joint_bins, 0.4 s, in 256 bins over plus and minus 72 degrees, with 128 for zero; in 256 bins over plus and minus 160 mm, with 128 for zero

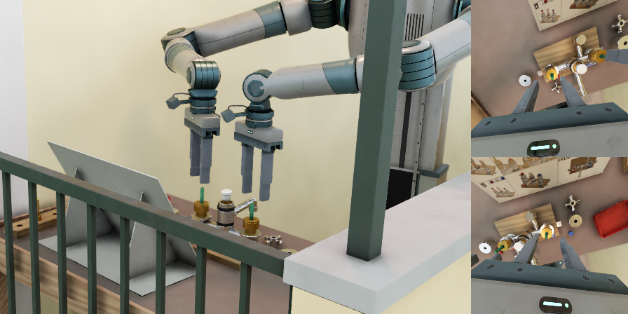R joints 56 57 -70 108 -110 88 -96, 545 -354 168, 0 -1 -100, -59 -81 0, 57. L joints 78 -8 -99 69 -98 79 -125, 579 -173 168, -1 0 -100, -40 -92 0, 57. Torso joints 896. Base. Camera 2035 572 701, -84 -47 -26, -49 87 4

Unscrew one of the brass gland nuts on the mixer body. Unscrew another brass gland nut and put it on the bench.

119 124 127 120 120 120 147 113 120 125 123 118 124 121 113 113 128 128 128 128
